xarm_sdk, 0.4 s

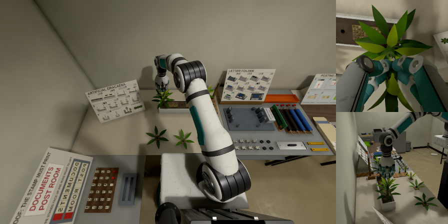R 710 231 292, -1 0 -100, 74 67 0, 11, tips 0 -13 146, 13 -4 146, 8 11 146, -8 11 146, -13 -4 146. Base. Head 0 57. Camera 14 189 1048, 54 0 -84, 0 -100 0
arm.set_servo_cartesian([710.0, 230.6, 292.1, -179.7, -0.3, 131.9])
arm.set_gripper_position(61)
arm.move_thumb(0.0, -13.2, 146.2)
arm.move_index(12.9, -4.1, 146.0)
arm.move_middle(8.2, 11.1, 146.0)
arm.move_ring(-8.2, 11.2, 146.0)
arm.move_little(-12.8, -4.1, 146.1)
base.move(0.0, 0.0, 0.0)
head.move(0.0, 57.3)

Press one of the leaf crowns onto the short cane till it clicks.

arm.set_servo_cartesian([711.4, 231.9, 277.3, -180.3, -0.3, 132.3])
arm.set_gripper_position(0)
arm.move_thumb(0.0, -6.8, 143.2)
arm.move_index(4.9, -2.1, 142.0)
arm.move_middle(2.5, 2.4, 140.3)
arm.move_ring(-3.2, 4.2, 142.0)
arm.move_little(-4.9, -1.1, 142.1)
base.move(-0.1, 0.0, 0.0)
